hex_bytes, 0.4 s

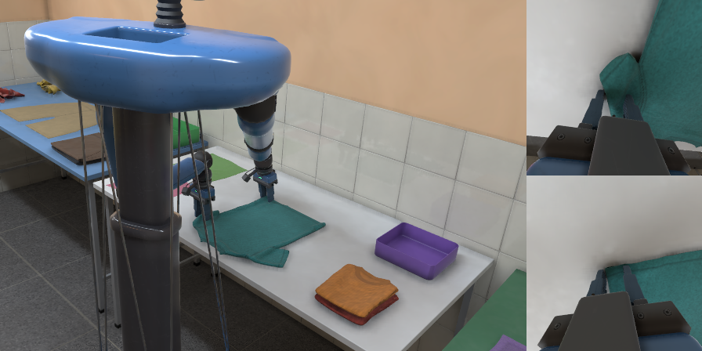R 64 936 1906, 14 98 15, 70 1 -71, 33. L -185 936 1720, 0 100 -1, 70 -1 -72, 37. Base. Camera 953, 2 40 91, 100 -5 0

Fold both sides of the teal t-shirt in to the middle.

800809815800800800B3E80380280C800800800B25800800800
